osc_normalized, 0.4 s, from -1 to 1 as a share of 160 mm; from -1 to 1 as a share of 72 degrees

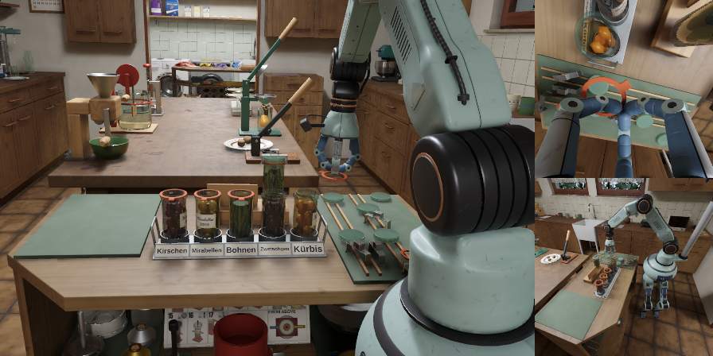R -186 -509 156, 5 0 -100, -59 -81 -3, 4, tips 0 -12 132, 8 5 132, -8 5 132. Base. Camera 407 341 465, -42 -86 -30, -90 43 3

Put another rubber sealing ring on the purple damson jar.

[0.418, -0.073, 0.054, -0.056, -0.047, 0.622, 1.00, 0.000, 0.000, 0.000, 0.006, -0.002, 0.010, 0.000, 0.000, 0.000, 0.000, 0.000, 0.000]
